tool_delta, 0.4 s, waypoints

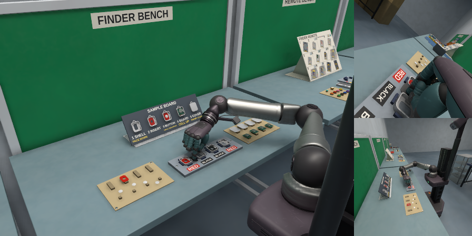R 55 600 855, -27 91 -33, -56 -43 -71, 0, tips 21 45 80, 17 47 124, 6 44 74, -10 40 66, -23 39 60. Base. Camera 625, -1 46 89, 100 1 0

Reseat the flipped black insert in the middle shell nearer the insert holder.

R501501500500500501500t500500500i500501500m500500500r500500500l500500500 B500500501
